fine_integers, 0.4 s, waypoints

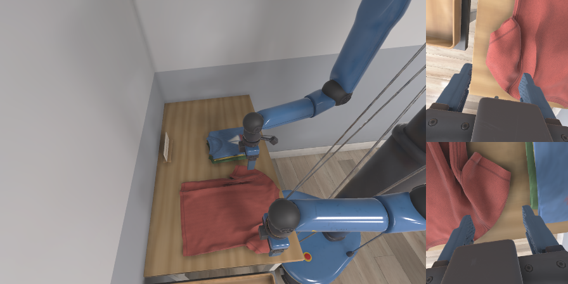R 399 -157 97, 0 0 -100, -1 -100 0, 71. L 402 172 97, 0 0 -100, -1 -100 0, 70. Base. Camera 563 336 815, -2 -65 -76, -99 11 -6
39902,-15682,9652,31375,-182,10,7074,40219,17164,9666,31410,-201,-28,6993,0,0,0

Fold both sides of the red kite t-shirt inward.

41525,-16959,7675,32183,-1814,154,4874,42233,18285,7675,30534,-197,53,4893,-6,-1,-1
